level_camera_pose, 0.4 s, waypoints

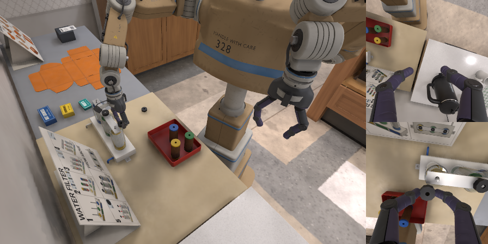R -229 694 649, 1 100 0, -66 1 75, 24, tips 0 -19 145, 0 21 146. L 248 425 394, 0 100 0, 83 0 -56, 54, tips 0 35 146, 0 -35 147. Base. Camera 888, 3 72 69, 100 -4 0
R443674412501600500434501575024t500500500i500500500 L562606348500600500583500444054t500500500i500500500 B500500500

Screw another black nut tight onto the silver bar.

R435673413500600499427501569009t500515494i500476491 L562606349500600500583500444053i500499500
